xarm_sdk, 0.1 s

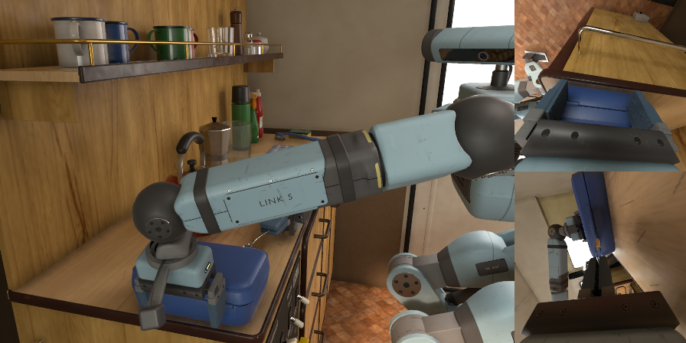R 560 430 856, 24 96 -15, -4 -14 -99, 3. L 625 709 844, 0 -23 -97, 100 -1 0, 94. Camera 381 1182 1212, 25 -92 -29, -96 -27 0
right.set_servo_cartesian([560.3, 430.1, 856.1, -98.5, 0.0, -14.2])
right.set_gripper_position(23)
left.set_servo_cartesian([624.9, 708.8, 843.6, 180.0, 13.5, 89.5])
left.set_gripper_position(850)

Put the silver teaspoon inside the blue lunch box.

right.set_servo_cartesian([559.1, 434.9, 855.2, -99.1, 0.1, -13.9])
right.set_gripper_position(2)
left.set_servo_cartesian([625.3, 703.8, 844.6, 180.1, 14.1, 89.9])
